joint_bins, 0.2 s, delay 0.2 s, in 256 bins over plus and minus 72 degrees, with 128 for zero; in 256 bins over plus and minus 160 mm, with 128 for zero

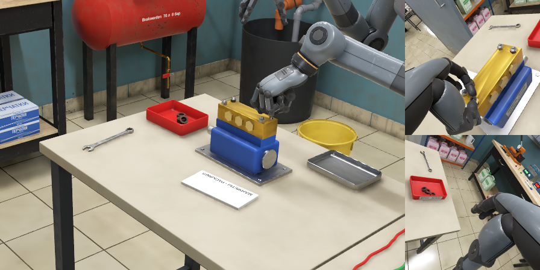R joints 9 10 -18 135 -2 -106 22, 480 -174 263, 0 0 -100, 100 0 0, 96, tips 17 -13 122, 29 106 123, 6 107 125, -18 107 121. L joints -4 54 -24 132 16 -76 68, 477 258 150, 0 -12 -99, -95 -32 4, 1, tips 17 -33 108, 25 -56 109, 6 -45 63, -14 -43 57. Torso joints 739. Base. Camera 634 1745 787, 0 -90 -43, -100 -3 5

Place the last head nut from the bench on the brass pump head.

128 128 128 128 128 128 128 255 128 128 128 128 128 128 128 128 128 128 128 128 128 128 128 128 128 128 128 0 128 128 128 128 128 128 128 128 128 128 128 128 128 128 128 128
